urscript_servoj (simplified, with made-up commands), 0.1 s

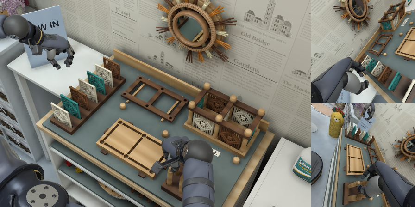R joints 72 76 -75 115 104 -57 -33, 450 -260 961, 0 0 -100, 41 91 0, 9, tips 15 29 124, 16 64 126, 6 44 74, -10 40 66, -22 39 60. L joints 89 75 -84 129 68 -66 44, 468 257 1017, 0 0 -100, -97 26 0, 17, tips 15 -31 124, 24 -63 125, 6 -64 125, -10 -40 66, -21 -39 59. Torso joints 688. Base. Camera -23 -618 1931, 48 43 -76, 68 -74 1
right: servoj([1.2548, 1.3228, -1.3125, 2.0073, 1.8170, -0.9950, -0.5799])
right: rq_move(230)
right: set_thumb([0.015, 0.029, 0.124])
right: set_index([0.016, 0.064, 0.126])
right: set_middle([0.006, 0.044, 0.074])
right: set_ring([-0.010, 0.040, 0.066])
right: set_little([-0.022, 0.039, 0.060])
left: servoj([1.5509, 1.3087, -1.4621, 2.2570, 1.1905, -1.1513, 0.7696])
left: rq_move(210)
left: set_thumb([0.015, -0.031, 0.124])
left: set_index([0.024, -0.063, 0.125])
left: set_middle([0.006, -0.064, 0.125])
left: set_ring([-0.010, -0.040, 0.066])
left: set_little([-0.021, -0.039, 0.059])
set_torso([0.688])
set_base([0.000, 0.000, 0.0000])

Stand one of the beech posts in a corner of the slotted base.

right: set_thumb([0.015, 0.030, 0.124])
right: set_index([0.015, 0.064, 0.126])
right: set_little([-0.021, 0.039, 0.060])
left: servoj([1.5514, 1.3077, -1.4619, 2.2566, 1.1906, -1.1522, 0.7704])
left: rq_move(203)
left: set_thumb([0.015, -0.030, 0.124])
left: set_index([0.024, -0.064, 0.126])
left: set_middle([0.006, -0.065, 0.125])
left: set_little([-0.021, -0.039, 0.060])
set_base([0.000, 0.000, 0.0001])
